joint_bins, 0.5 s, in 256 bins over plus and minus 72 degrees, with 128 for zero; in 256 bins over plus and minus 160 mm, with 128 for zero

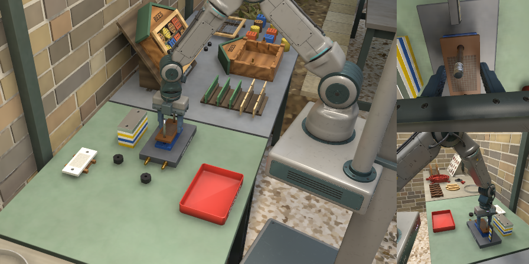R joints -7 44 17 104 -21 34 -66, 536 178 75, 0 0 -100, -97 -24 0, 55. Torso joints 570. Base. Camera -134 1168 944, 40 -70 -60, -85 -52 5

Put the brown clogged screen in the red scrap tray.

133 114 135 126 134 144 123 104 128 128 128 128
